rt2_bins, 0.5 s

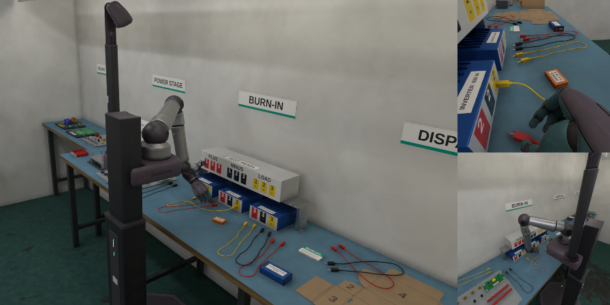R 429 20 42, 53 -22 -82, -39 -92 0, 9, tips 15 29 123, 15 63 124, 7 44 74, -10 41 66, -21 39 59. Base. Camera -786 -1359 887, 66 69 -29, 73 -68 5

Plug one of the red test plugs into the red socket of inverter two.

0 133 126 112 128 128 128 222 127 121 130 127 136 131 128 128 130 128 128 130 128 128 130 128 128 128
